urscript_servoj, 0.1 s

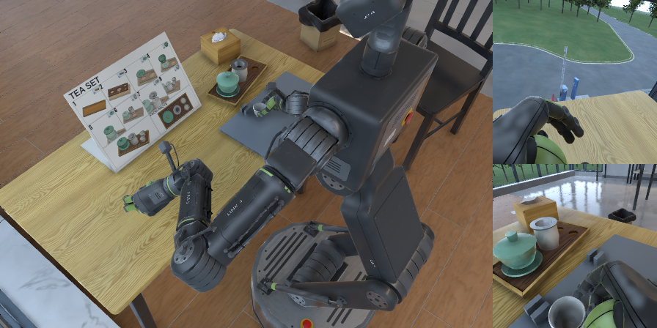R joints -2 23 -37 110 -31 -73 126, 441 -184 51, 58 27 -77, 41 -91 -1, 27, tips 15 17 124, 15 75 125, 6 44 68, -10 40 60, -21 40 54. L joints 14 68 -48 122 -3 -84 161, 441 403 155, 71 -4 -70, -6 -100 0, 31, tips 15 -24 124, 24 -70 125, 6 -70 125, -10 -40 66, -21 -39 60. Torso joints 450. Base. Camera -215 751 1158, 38 -49 -78, -78 -62 1
servoj([-0.0316, 0.4092, -0.6409, 1.9181, -0.5399, -1.2823, 2.2012]) # right
rq_move(183) # right
set_thumb([0.015, 0.017, 0.124]) # right
set_index([0.015, 0.075, 0.125]) # right
set_middle([0.006, 0.044, 0.068]) # right
set_ring([-0.010, 0.040, 0.060]) # right
set_little([-0.021, 0.040, 0.054]) # right
servoj([0.2502, 1.1803, -0.8416, 2.1242, -0.0541, -1.4621, 2.8158]) # left
rq_move(173) # left
set_thumb([0.015, -0.024, 0.124]) # left
set_index([0.024, -0.070, 0.125]) # left
set_middle([0.006, -0.070, 0.125]) # left
set_ring([-0.010, -0.040, 0.066]) # left
set_little([-0.021, -0.039, 0.060]) # left
set_torso([0.450])
set_base([0.000, 0.000, 0.0000])

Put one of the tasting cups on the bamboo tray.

servoj([-0.0302, 0.4087, -0.6385, 1.9313, -0.5358, -1.2932, 2.1911]) # right
rq_move(222) # right
set_thumb([0.016, 0.028, 0.122]) # right
set_index([0.016, 0.063, 0.123]) # right
set_middle([0.006, 0.044, 0.065]) # right
set_ring([-0.010, 0.041, 0.058]) # right
set_little([-0.021, 0.040, 0.053]) # right
set_index([0.024, -0.069, 0.125]) # left
set_middle([0.007, -0.070, 0.125]) # left
set_ring([-0.010, -0.040, 0.065]) # left
set_little([-0.021, -0.040, 0.060]) # left
